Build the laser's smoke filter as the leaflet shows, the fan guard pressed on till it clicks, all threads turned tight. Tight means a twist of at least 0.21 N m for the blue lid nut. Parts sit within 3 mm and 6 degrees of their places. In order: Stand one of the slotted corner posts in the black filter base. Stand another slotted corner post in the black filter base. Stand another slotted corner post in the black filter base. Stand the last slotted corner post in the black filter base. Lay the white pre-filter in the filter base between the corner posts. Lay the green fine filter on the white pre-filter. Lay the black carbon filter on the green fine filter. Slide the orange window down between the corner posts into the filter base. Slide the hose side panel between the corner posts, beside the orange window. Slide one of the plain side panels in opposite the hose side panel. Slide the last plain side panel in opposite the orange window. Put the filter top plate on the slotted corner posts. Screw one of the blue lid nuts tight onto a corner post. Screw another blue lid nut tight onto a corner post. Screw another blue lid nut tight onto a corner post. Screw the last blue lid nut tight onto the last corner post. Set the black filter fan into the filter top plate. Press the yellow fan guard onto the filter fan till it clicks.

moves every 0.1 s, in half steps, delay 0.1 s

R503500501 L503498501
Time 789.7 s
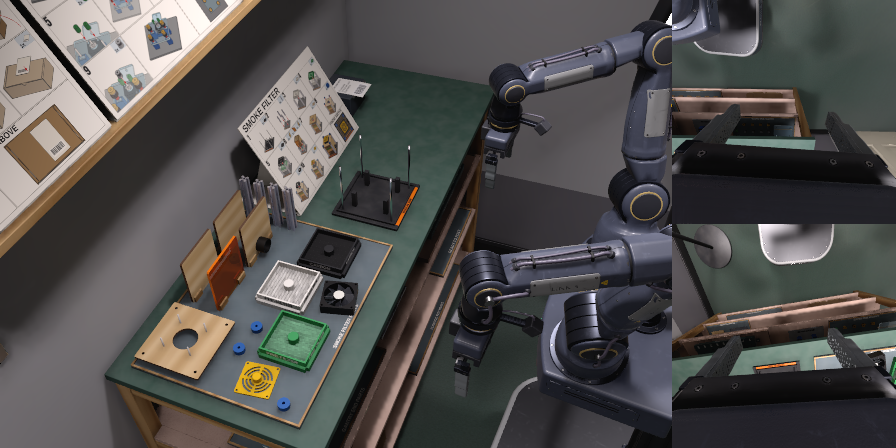C544 R578772563500600500453500412110e655703576 L546770430500600500453500412110e623705432

B500501498
B501503492
R502498499 L502500499 B502505483
B504507474
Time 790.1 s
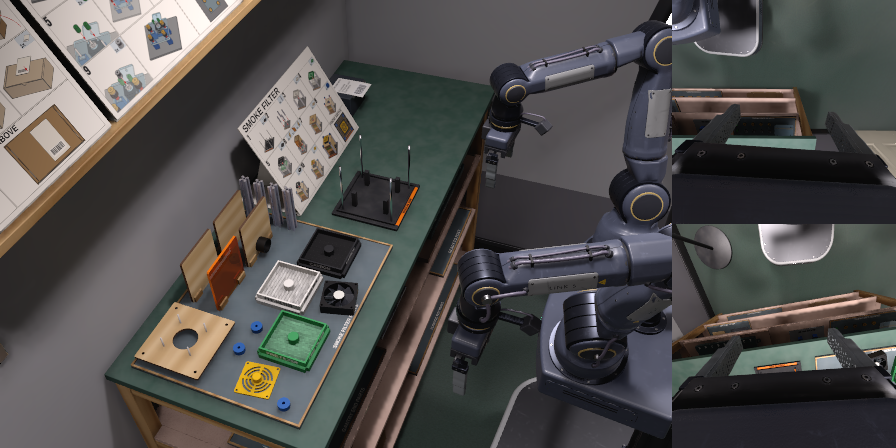C544 R580772564500600500451500413110e656703575 L543770432500600500451500413110e621705432

B505510467
B506513459
B507515452
B508517444
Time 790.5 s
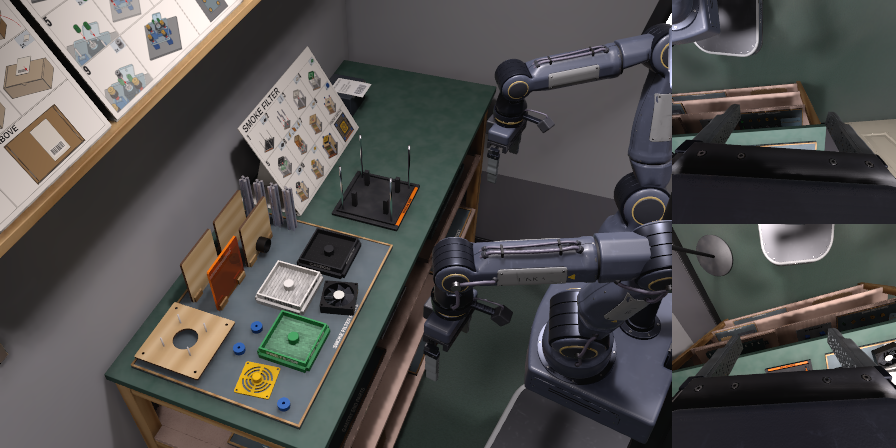C544 R583772568500600500441500419110e660703570 L532770441500600500441500419110e609705432

B509519438
B510520433
B510521428
B511523422
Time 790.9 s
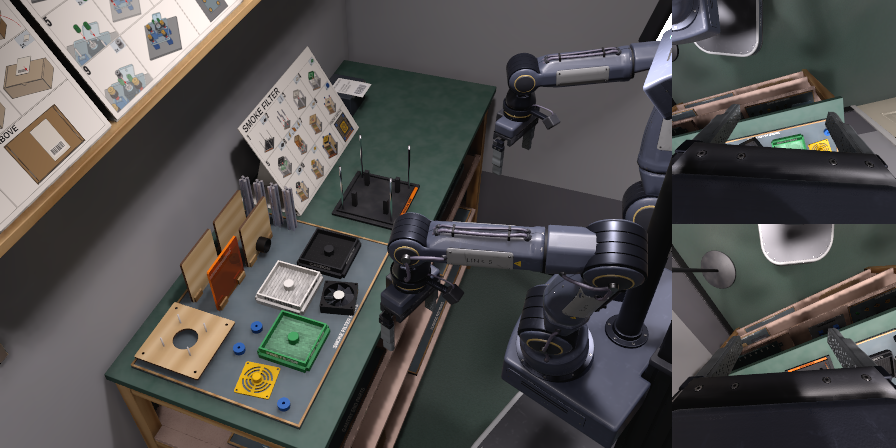C544 R590772574500600500427500432110e666703561 L515770459500600500427500432110e590705435

B512525419
B513525417
B513525416
B513526413
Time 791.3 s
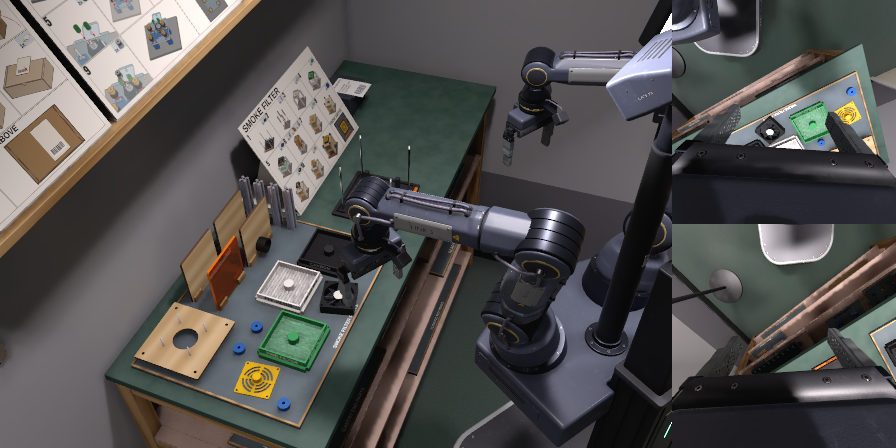C544 R600772579500600500413500451110e671703548 L500770485500600500413500451110e566705444

B513526414
B513526415
B513525415
B512524420
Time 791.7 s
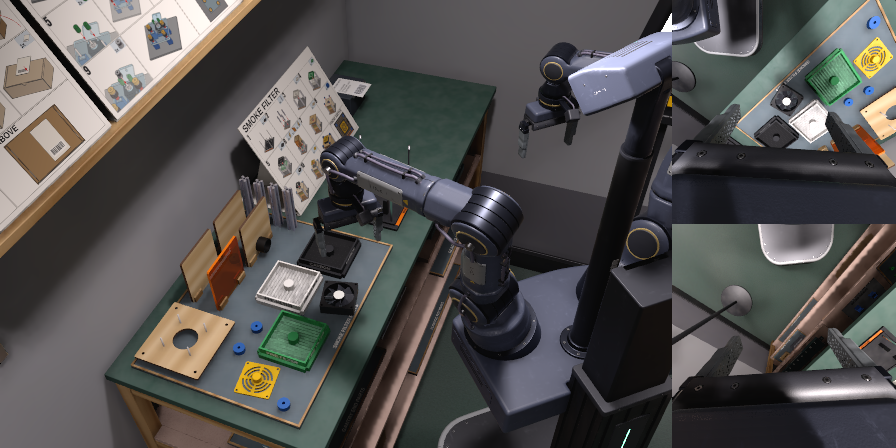C544 R611772581500600500403500474110e673703534 L491770514500600500403500474110e546705459

B512523422
B511522427
B509520434
B509519437
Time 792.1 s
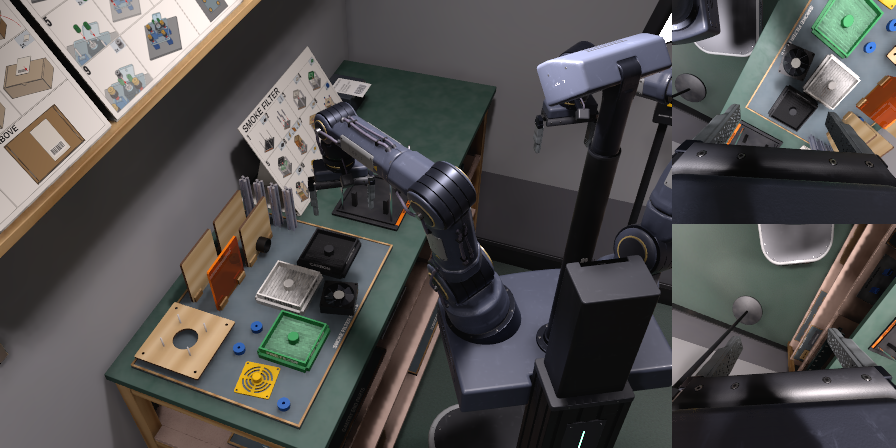C544 R621772581500600500400500495110e671703521 L490770542500600500400500496110e531705476

B508517445
B507515451
B506512459
B505510467
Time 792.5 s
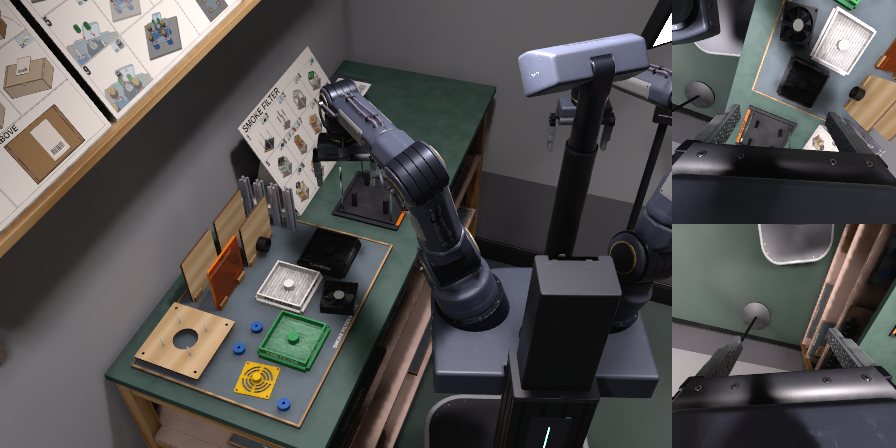C544 R628772580500600500400500510110e669703514 L492770560500600500400500510110e524705489

B503508475
B502505484
L501498497 B501502492
hold
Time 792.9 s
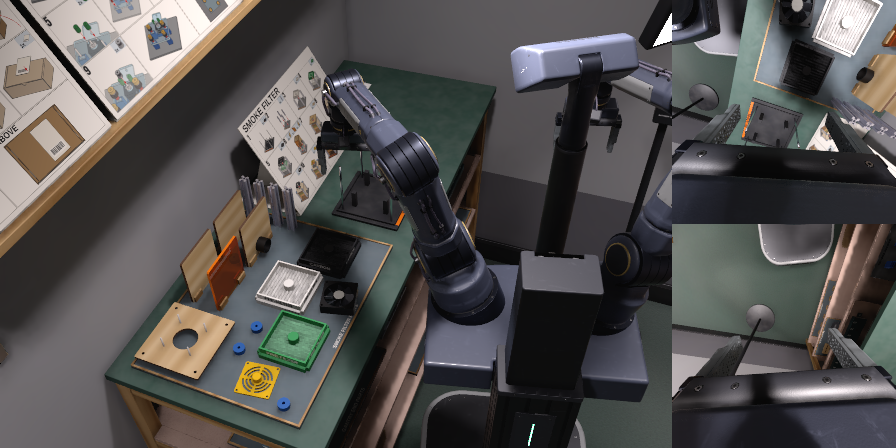C544 R630772579500600500401500515110e667703511 L493770567500600500401500515110e521705494

hold
hold
hold
L494490501500494500497
L485484506500486500490
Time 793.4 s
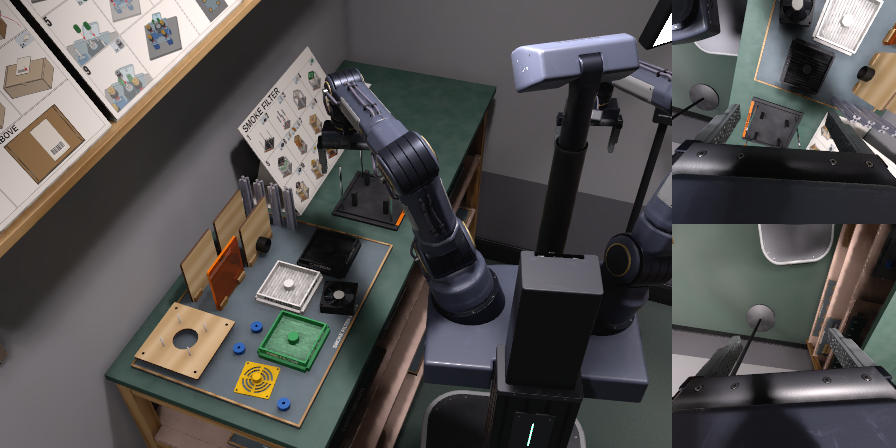C544 R630772579500600500401500515110e667703511 L493770567500600500401500515110e521705494

L473494512500476500500
L466512516500468500484
L460522519500464500500
L457524521500462500491
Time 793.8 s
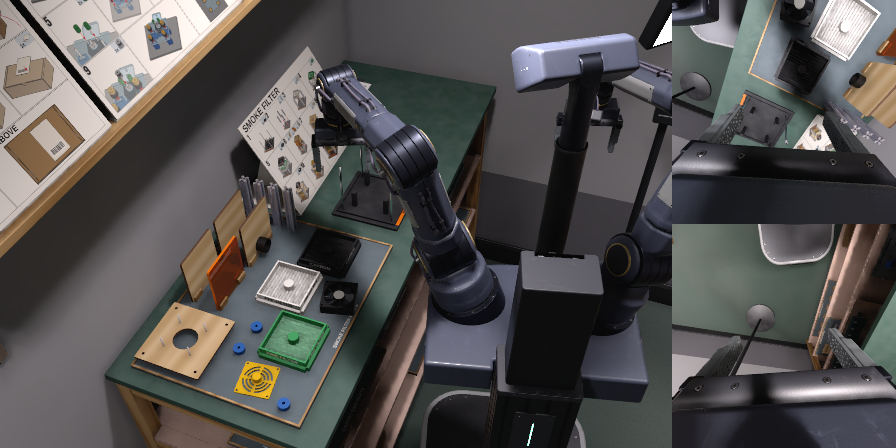C544 R630772579500600500401500515110e667703511 L487770570500600500400500496094e520704501

L457524521500462500500
L458524520501462502493
L458522520501462502500
L460522519501462502493
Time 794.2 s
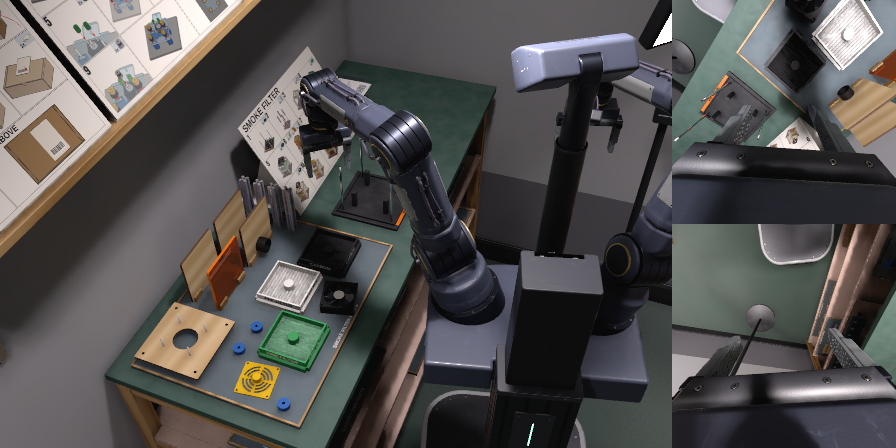C544 R630772579500600500401500515110e667703511 L478775575500600500405500469080e518703510

L460522519500464500500
L458524520500462500493
L458524520501462502500
L458522520501462502493
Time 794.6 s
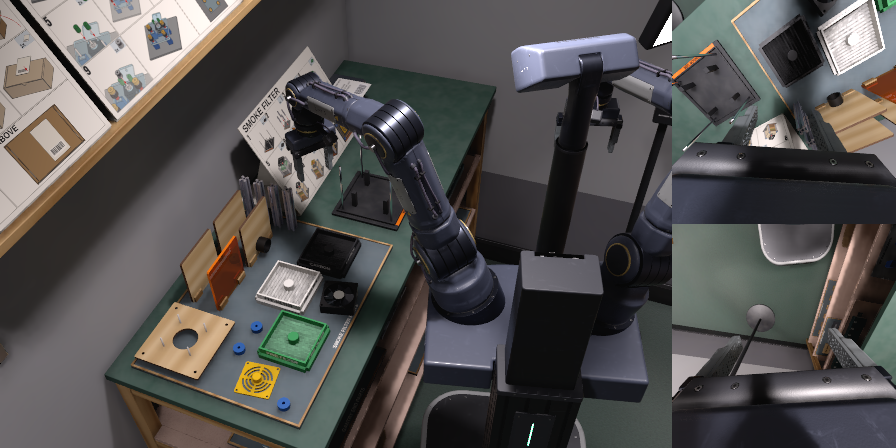C544 R630772579500600500401500515110e667703511 L470780580500600499417500444066e515704520

L458522520503462501500
L458524520502464499493
L460522519500464500500
L460522519501464502493
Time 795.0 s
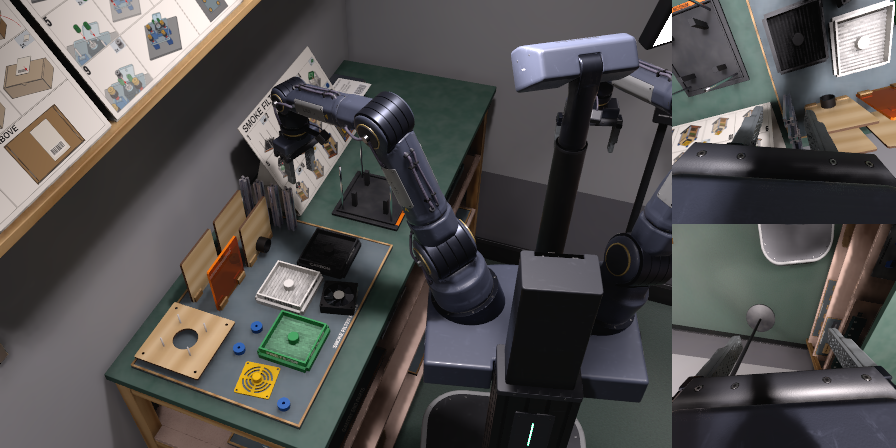C544 R630772579500600500401500515110e667703511 L461786584501600500435501424052e511707530

L460524519501462502500
L464526517500466500500
L474530511500476500500
L487534505501488502500
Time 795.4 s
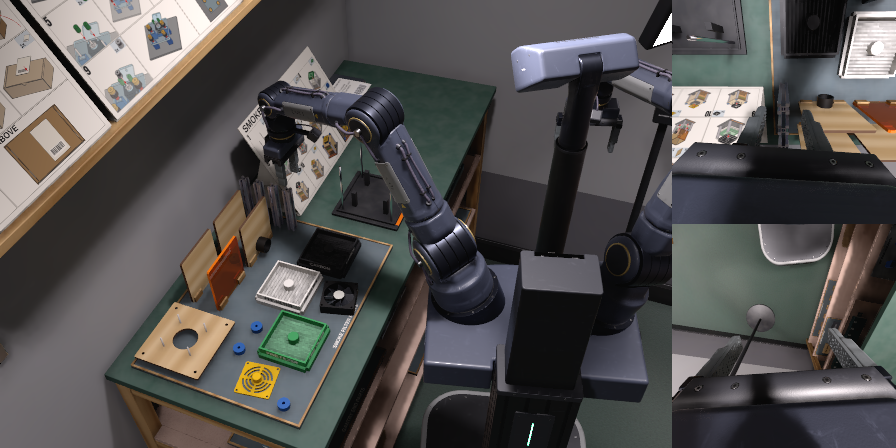C544 R630772579500600500401500515110e667703511 L453791589501600500456500410045e507710538

L497524499
hold
hold
L502496499500500500500
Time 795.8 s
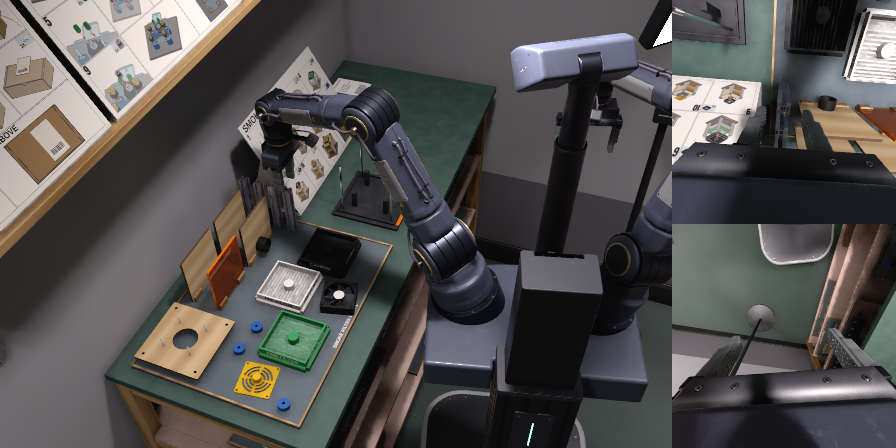C544 R630772579500600500401500515110e667703511 L452796589500600500459500409045e506711539

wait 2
L501498497
hold
L503496496
L503496496
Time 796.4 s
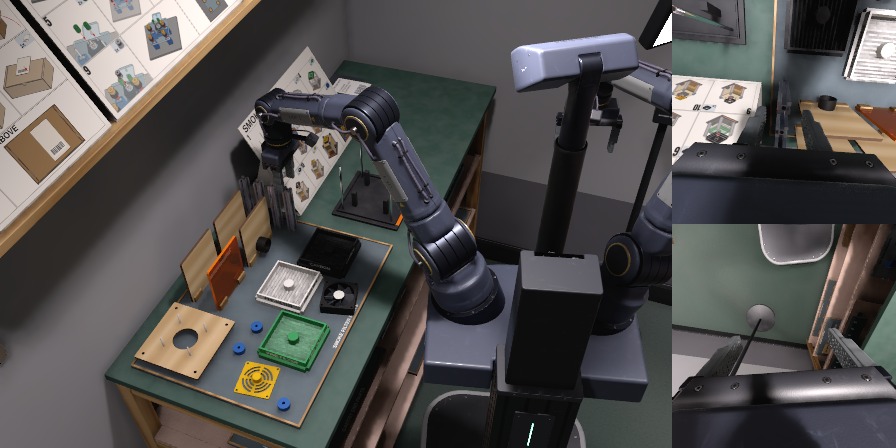C544 R630772579500600500401500515110e667703511 L452796589500600500459500409045e506711539

hold
hold
L501514497500500500494
L501532497500500500491
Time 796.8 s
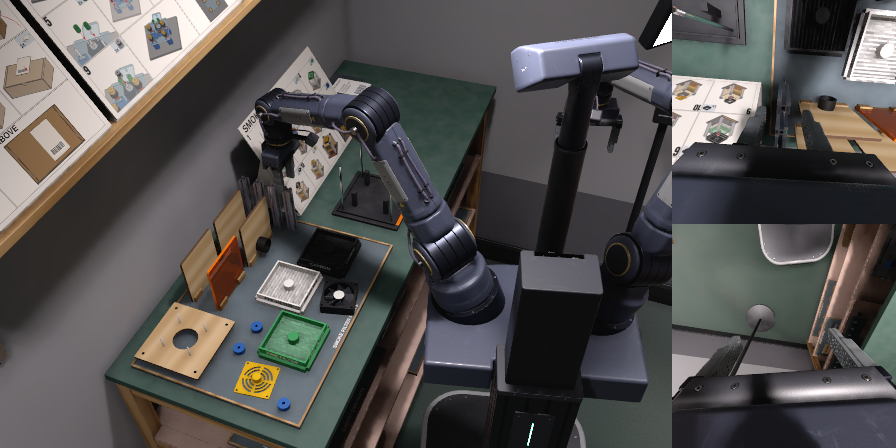C544 R630772579500600500401500515110e667703511 L452796589500600500459500409045e506711539

L501546497
L501550497
L501544497
L503534496
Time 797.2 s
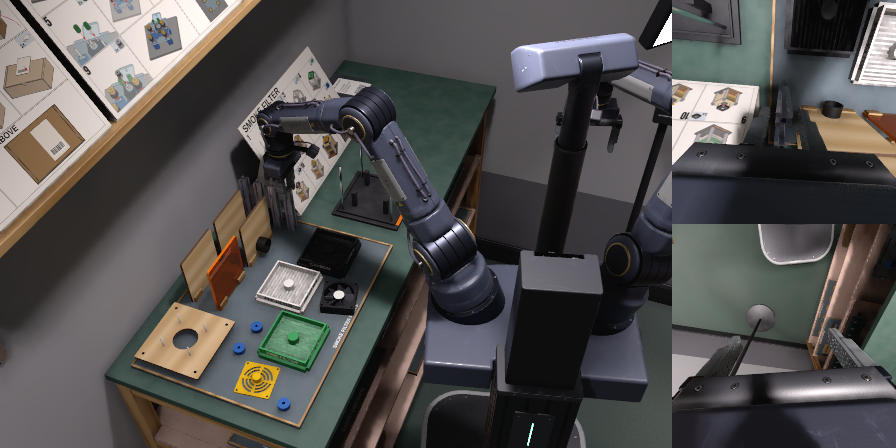C544 R630772579500600500401500515110e667703511 L451807589500600500459500409036e504713543

L504516498
hold
L502498499
L501498497500500500464
hold
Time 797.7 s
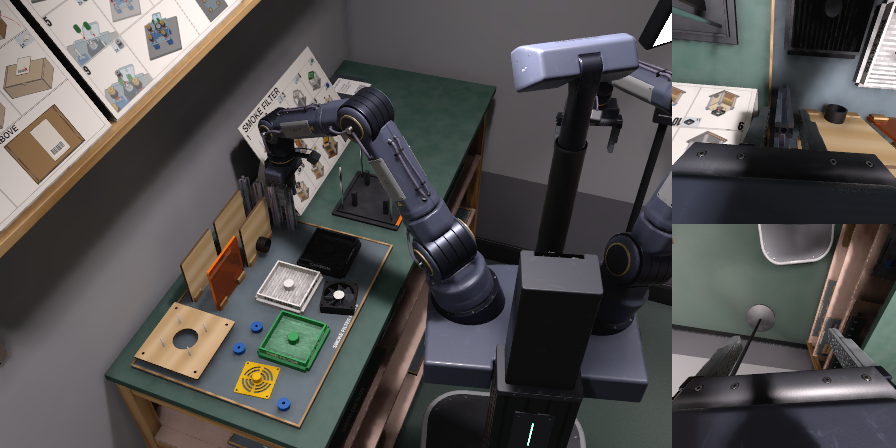C544 R630772579500600500401500515110e667703511 L452809589500600500459500409036e504714544

hold
hold
hold
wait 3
L504476498
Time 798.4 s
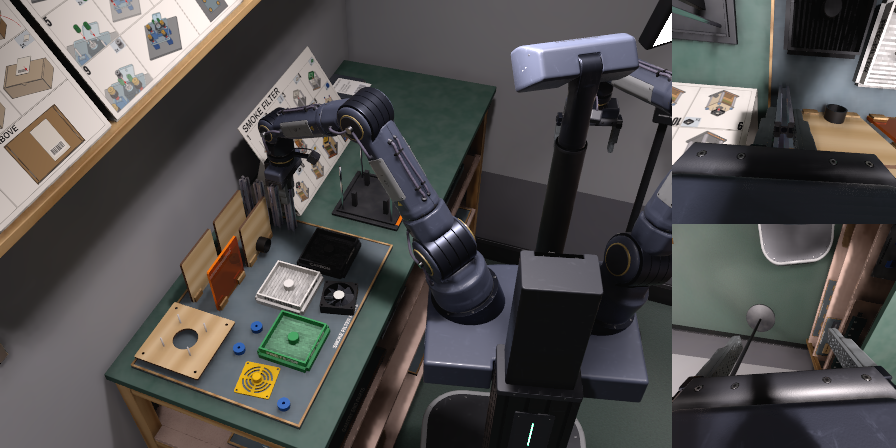C544 R630772579500600500401500515110e667703511 L452809589500600500459500409019e504714544

L504450498
L504422498
L507408501
L526404511
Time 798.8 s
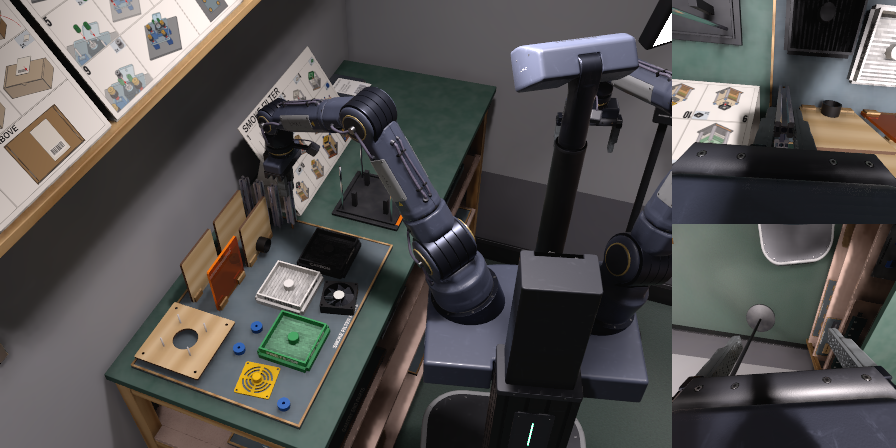C544 R630772579500600500401500515110e667703511 L452798589500600500459500409019e507711539

L552412522
L571422530
L580428535
L585432536502500499500
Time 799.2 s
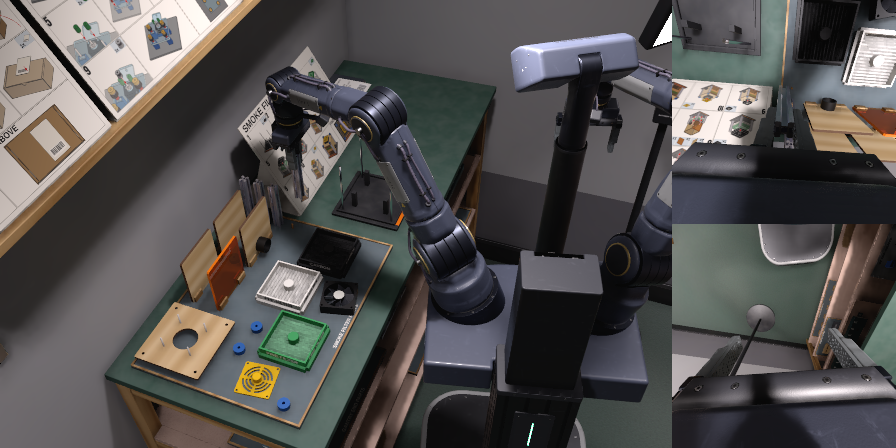C544 R630772579500600500401500515110e667703511 L463780594500600500459500409019e511707533

L585434536
L582436535
L574444533
L552476522
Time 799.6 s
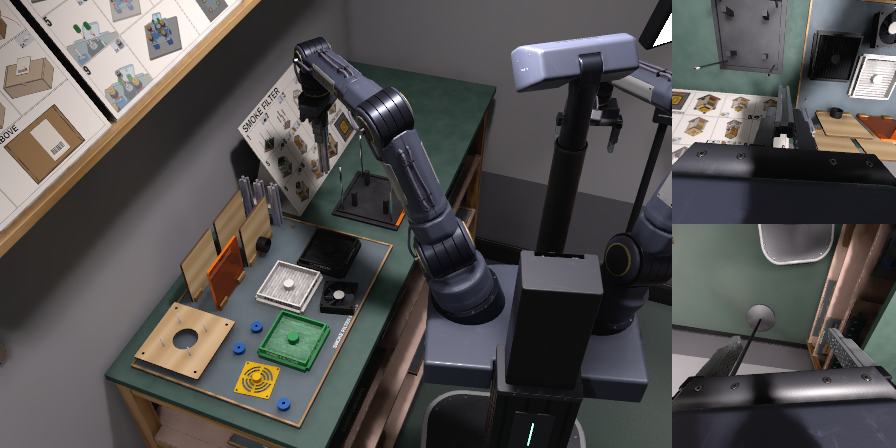C544 R630772579500600500401500515110e667703511 L482765603500600500460500409019e513706531

L528508510
L512516501
hold
L501498497500498500500
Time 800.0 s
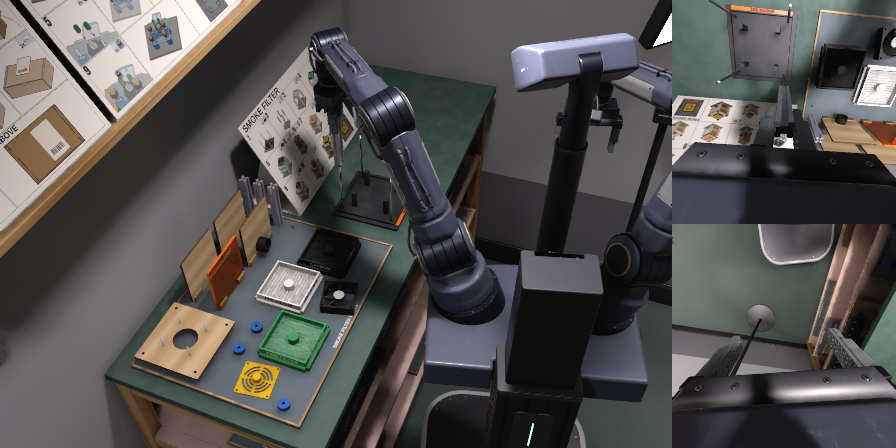C544 R630772579500600500401500515110e667703511 L486767604500600500460500409019e514706531

hold
L501498497500500500500
hold
L501502497
L501508497
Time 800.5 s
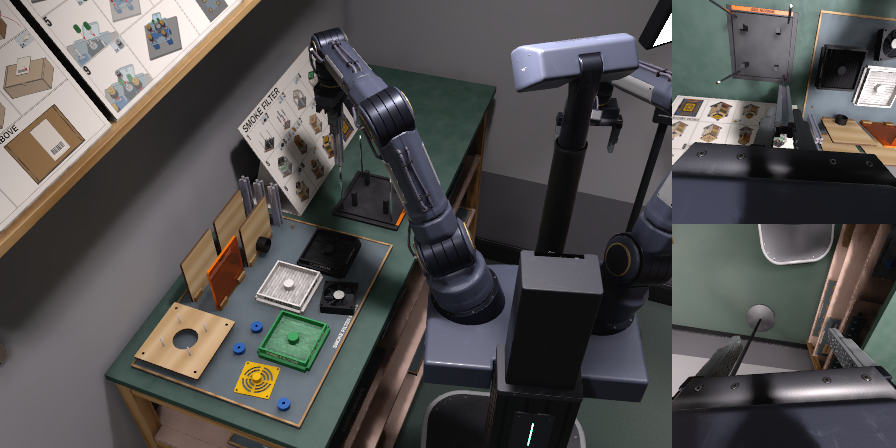C544 R630772579500600500401500515110e667703511 L486767604500600500460500408019e514706531

L501510497
L501510497
L501510497
L501510497
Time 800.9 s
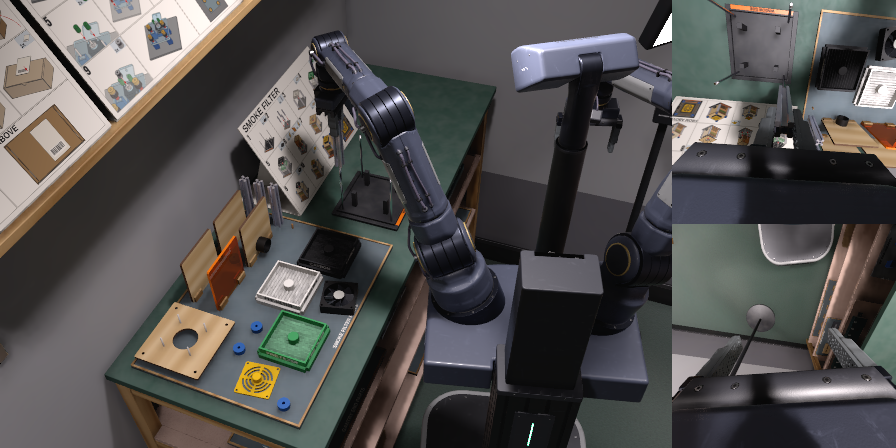C544 R630772579500600500401500515110e667703511 L486770604501600500460500408019e514706531

L501510497
L501506497
hold
hold
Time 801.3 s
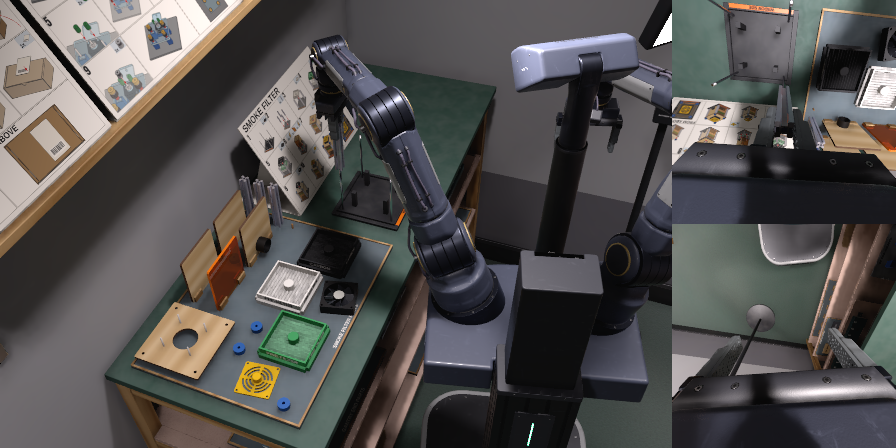C544 R630772579500600500401500515110e667703511 L486772604501600500460500408019e514706531

L501518497
L501540497
L501558497
L501562497
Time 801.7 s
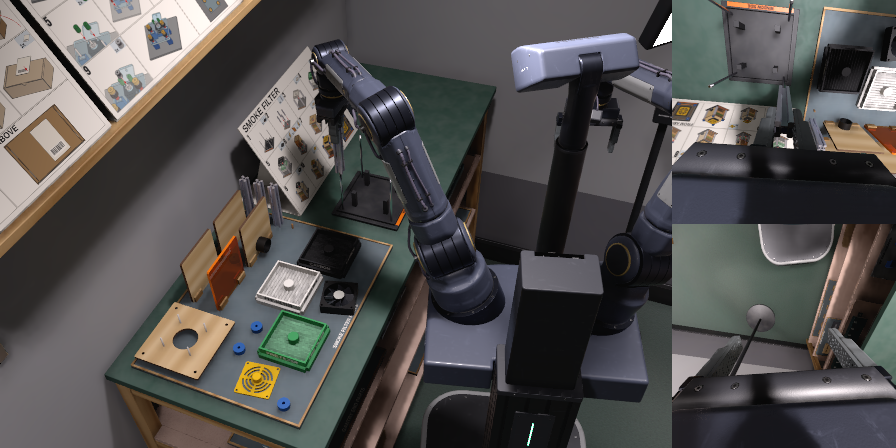C544 R630772579500600500401500515110e667703511 L486777604501600500460501408019e513706532

L501568497
L503568496
L503566496
L501566497
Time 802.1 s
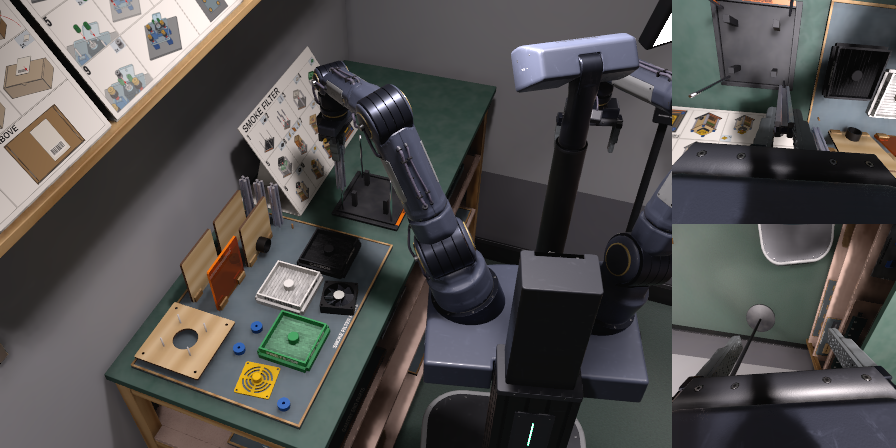C544 R630772579500600500401500515110e667703511 L486792605501600501460501408019e513707536

L501564497
L501562497
L500546496
L500530496
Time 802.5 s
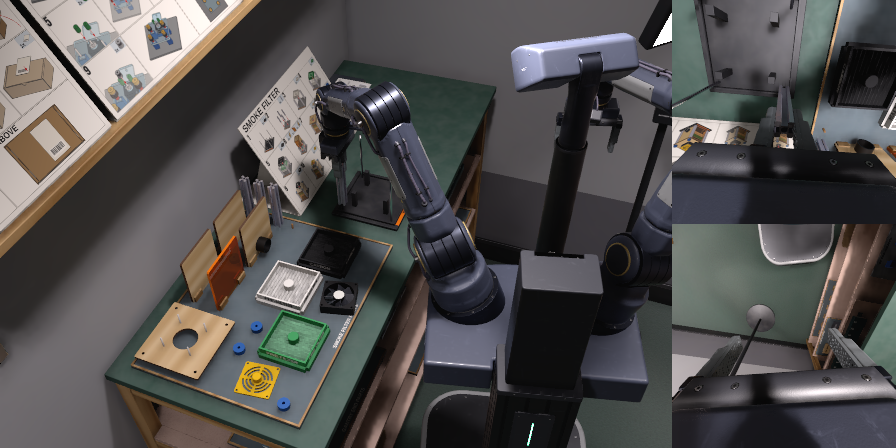C544 R630772579500600500401500515110e667703511 L486805605501600500460500408019e511709541

L500514496
hold
hold
L501498497
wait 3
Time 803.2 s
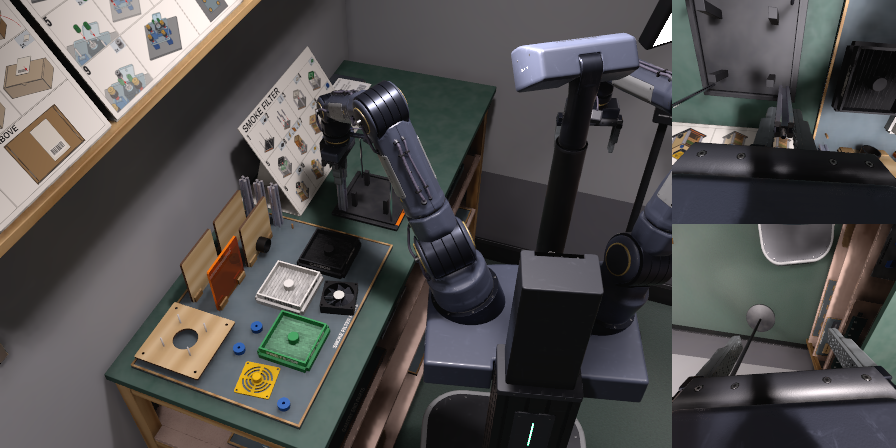C544 R630772579500600500401500515110e667703511 L486808605501600500460500408019e511710542

hold
hold
hold
hold
L501498497500500500516
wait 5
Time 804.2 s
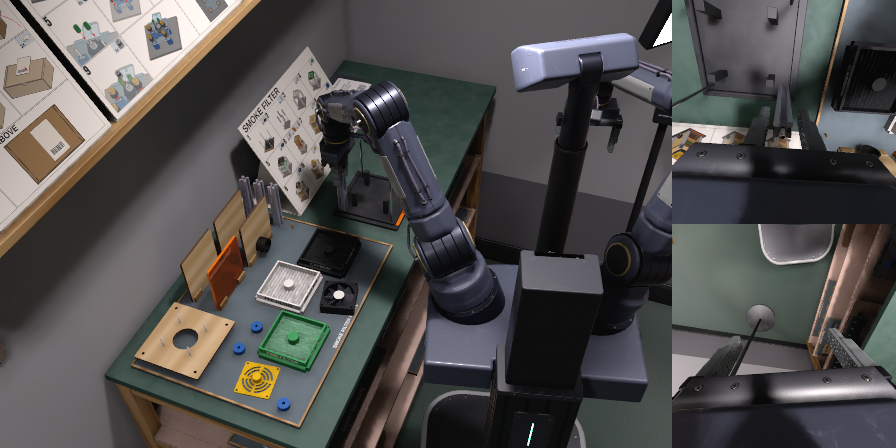C544 R630772579500600500401500515110e667703511 L486808604501600500460500408035e511710542

L502494499
L502474499
L501452497
L501434497
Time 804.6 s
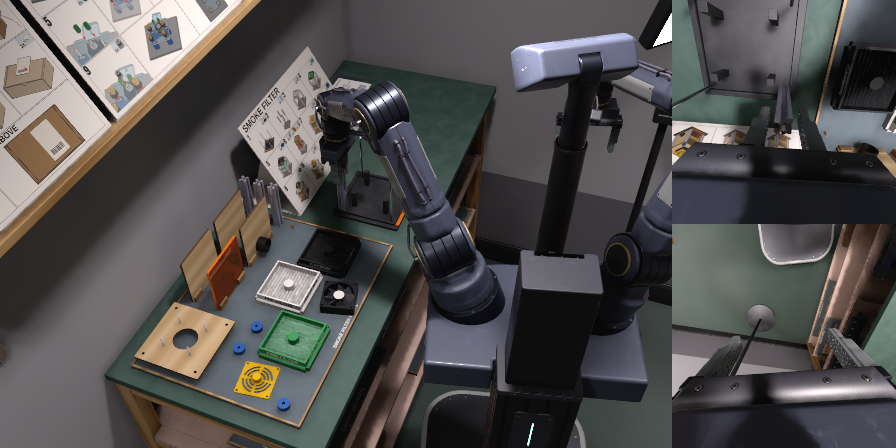C544 R630772579500600500401500515110e667703511 L486803604501600500460500408035e512709540

L493432495
L461446487
L424462477
L401476471
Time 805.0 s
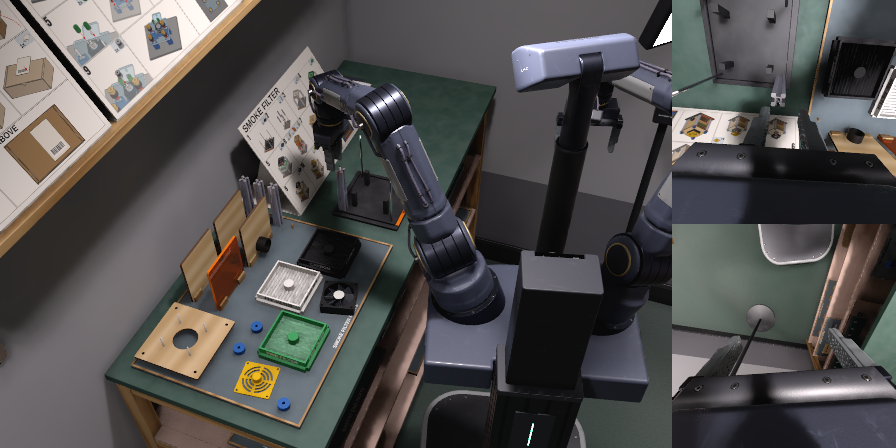C544 R630772579500600500401500515110e667703511 L478792602500600500460500408035e512708536

L393484469
L390486468
L390486468
L398496470
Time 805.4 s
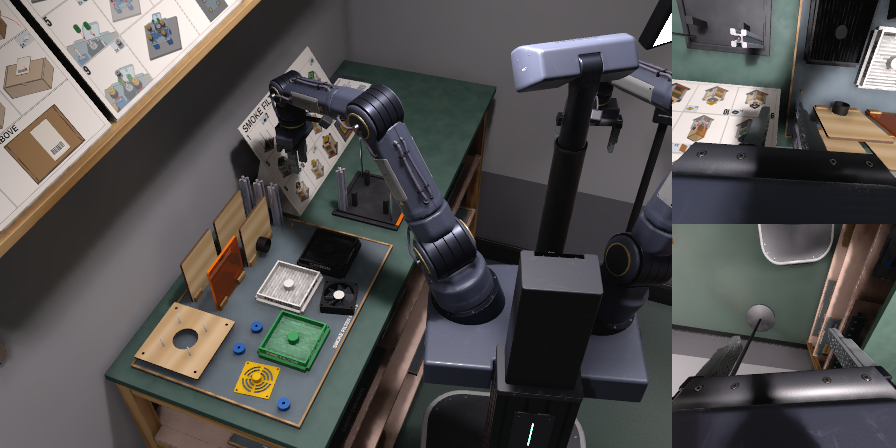C544 R630772579500600500401500515110e667703511 L452789596501600500460500408035e507712541

L411512473
L446530484
L479538491
L501524497
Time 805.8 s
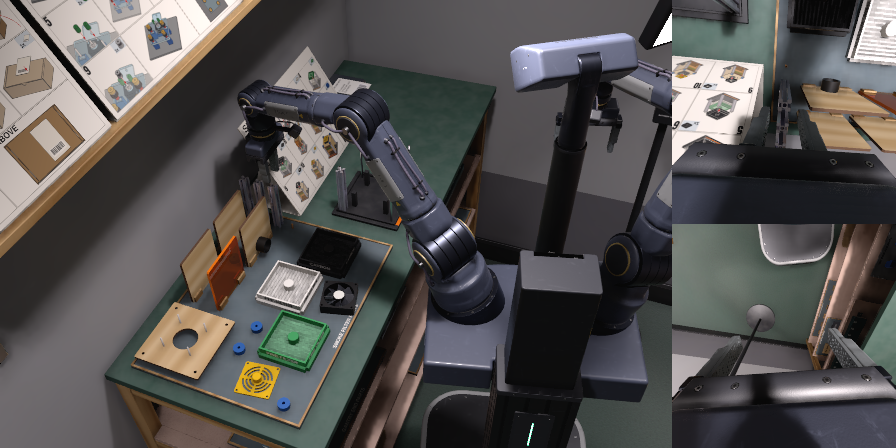C544 R630772579500600500401500515110e667703511 L442794594501600500460500408035e501717546

hold
hold
L501498497
L501502497
L501516497
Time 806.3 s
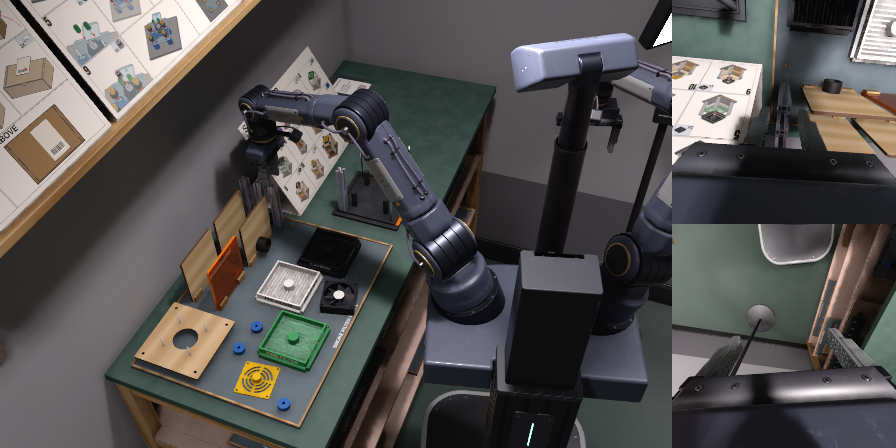C544 R630772579500600500401500515110e667703511 L442796593501600500460500408035e501717547

L502532499
L502546499
L503550496
L503544496
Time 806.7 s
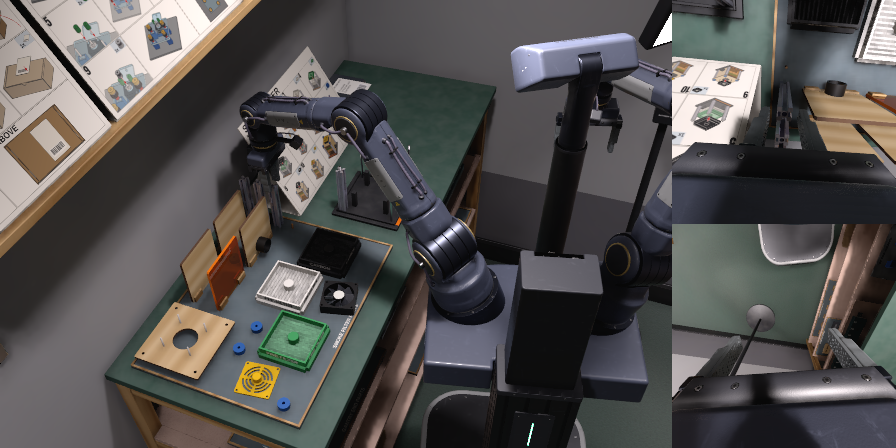C544 R630772579500600500401500515110e667703511 L442803594501600500460500408035e500719548

L502530499
L502514499
hold
L501498497
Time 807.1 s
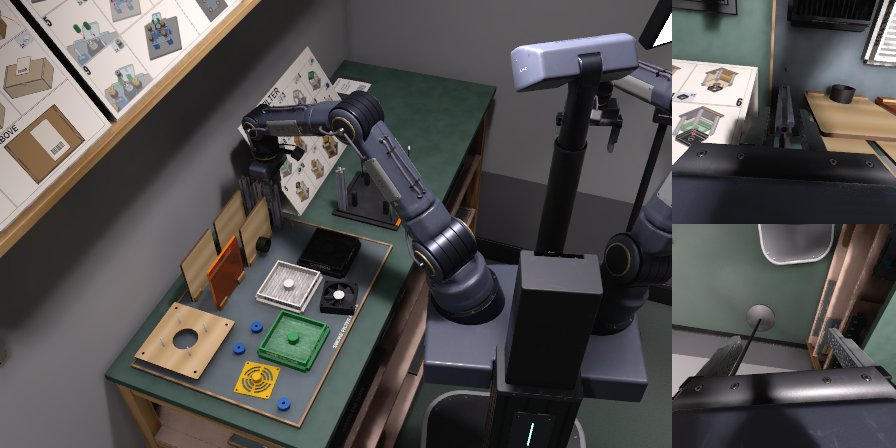C544 R630772579500600500401500515110e667703511 L442809594501600500460500408035e499720550

L501498497500500500464
hold
hold
hold
hold
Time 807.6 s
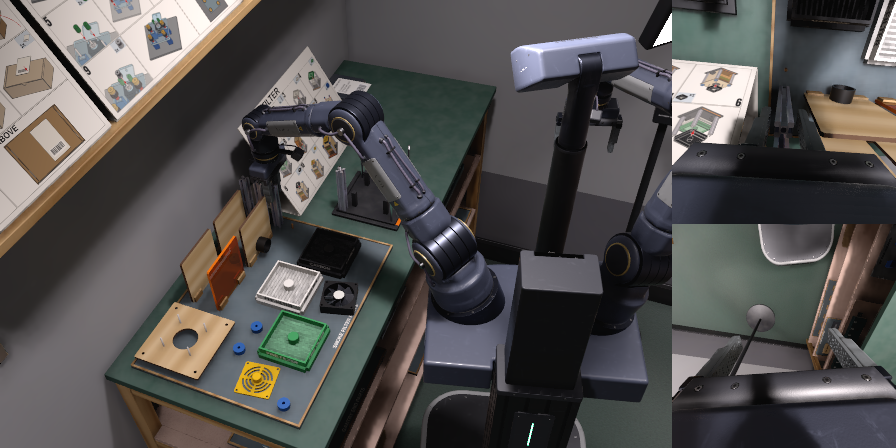C544 R630772579500600500401500515110e667703511 L442809593501600500460500408020e499720550

hold
hold
hold
L502474499
L505450502
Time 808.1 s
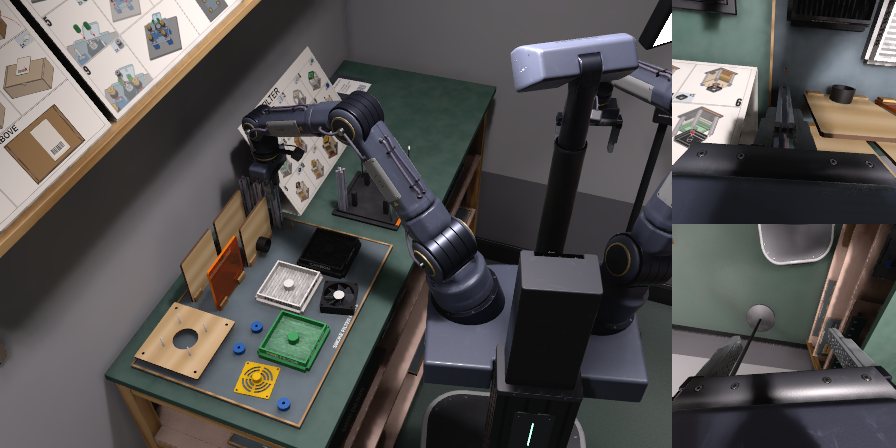C544 R630772579500600500401500515110e667703511 L442808594501600500460500408019e499719549

L524436515
L546436532
L566438547
L578442556
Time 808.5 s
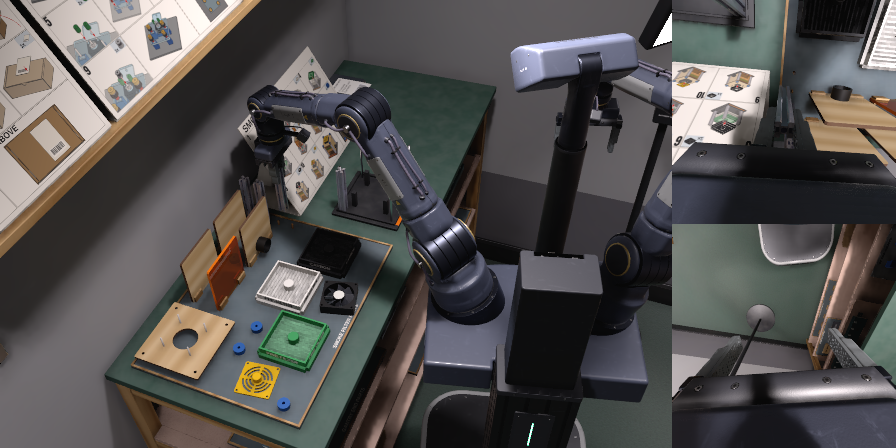C544 R630772579500600500401500515110e667703511 L452794601500600500460500408019e504715547

L582444560
L581444559
L581446559
L583446562
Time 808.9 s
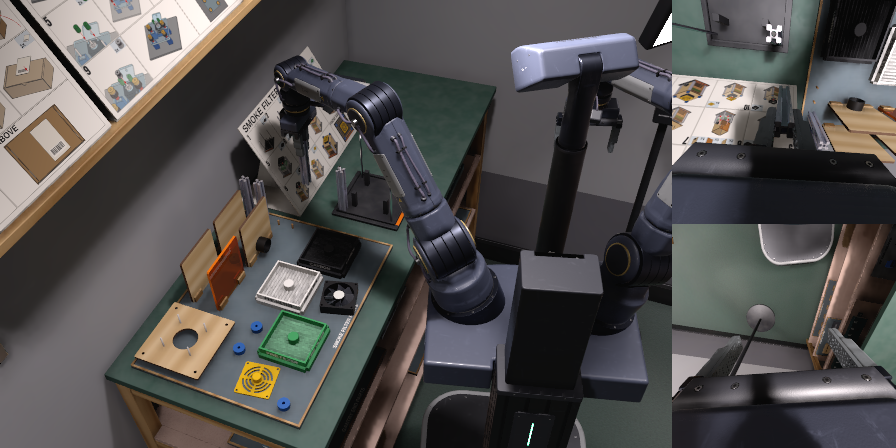C544 R630772579500600500401500515110e667703511 L467784612500600500460500408019e510713548

L582446560
L582446560
L584446560
L582446560
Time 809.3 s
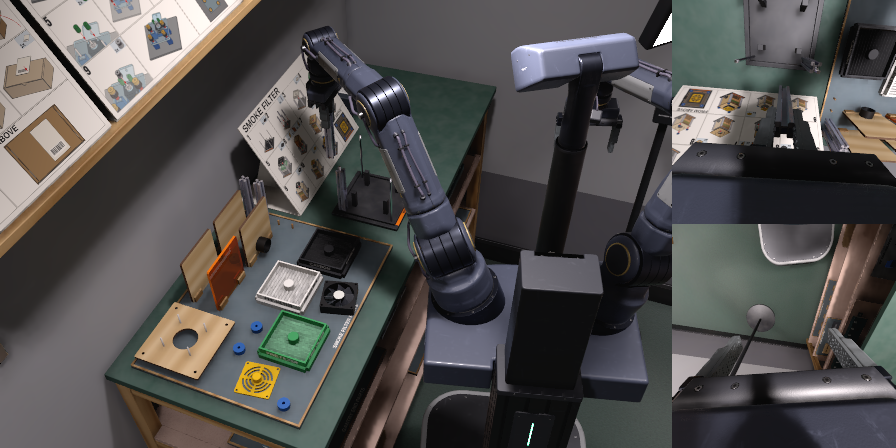C544 R630772579500600500401500515110e667703511 L487771627501600500460500408019e514713553

L578448558
L573456552
L551484536
L527512517
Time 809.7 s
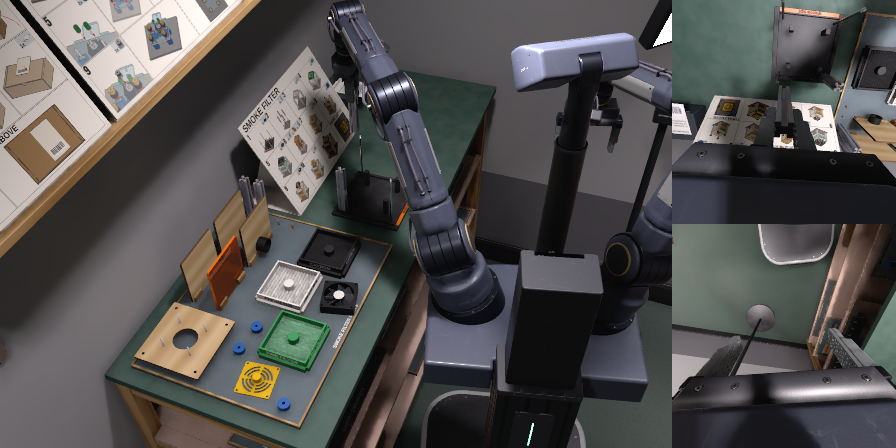C544 R630772579500600500401500515110e667703511 L499765636500600500460500408019e519716561

L508516502
L504506498
hold
hold
L501500497
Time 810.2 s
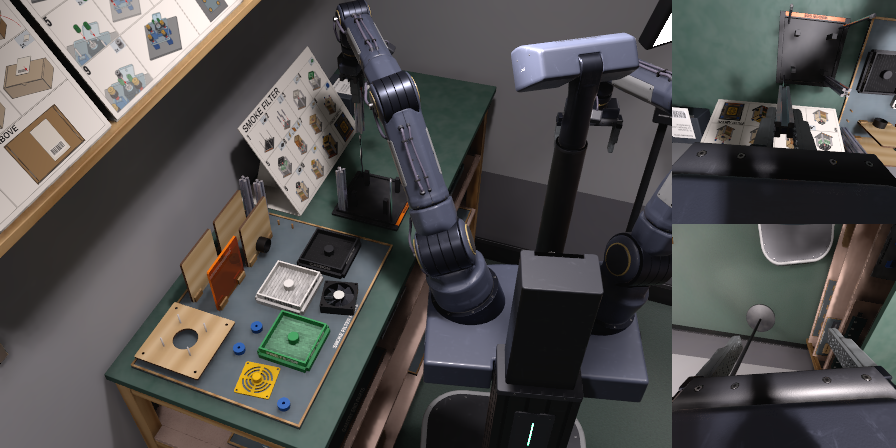C544 R630772579500600500401500515110e667703511 L500767637501600500460500408019e519716561

L501504497
L501508497
L501510497
L501510497
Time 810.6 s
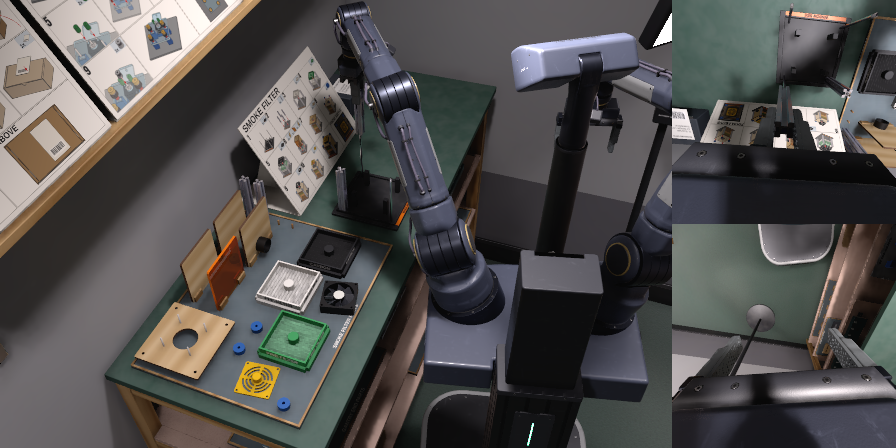C544 R630772579500600500401500515110e667703511 L500770637501600500460500408019e519716561

L501510497
L501510497
L501508497
hold
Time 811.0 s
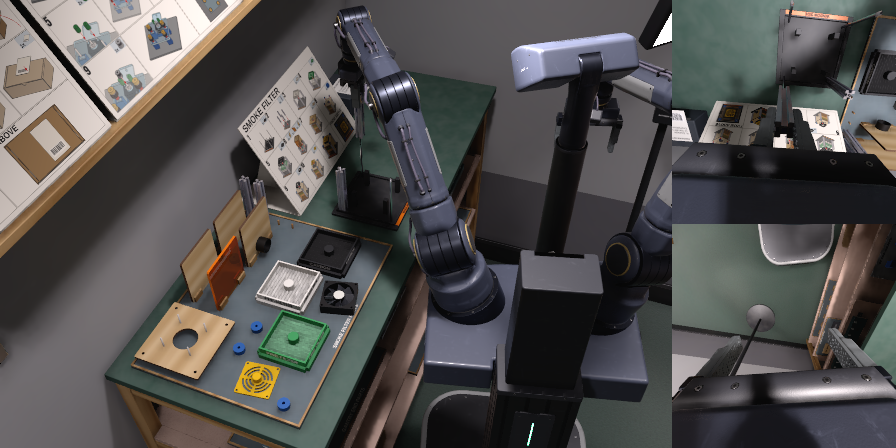C544 R630772579500600500401500515110e667703511 L500772637501600500460500408019e519716561

hold
hold
L501518497
L501538497
L501556497
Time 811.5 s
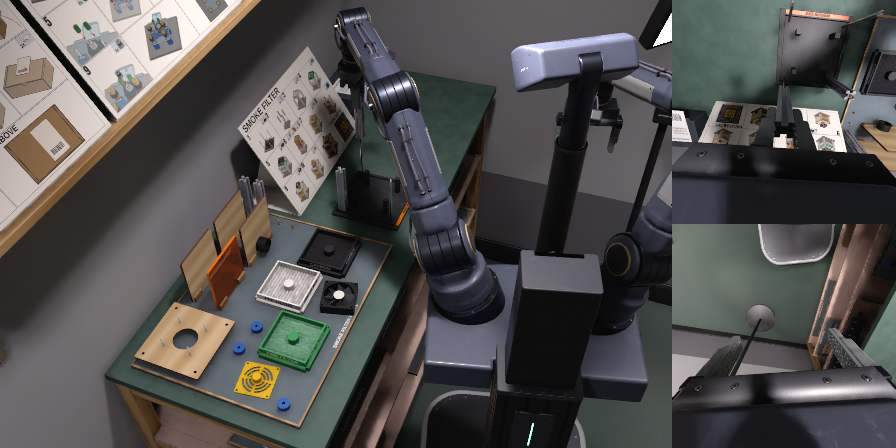C544 R630772579500600500401500515110e667703511 L500775637501600500460500408019e519716561

L501562497
L501568497
L501566497
L501566497
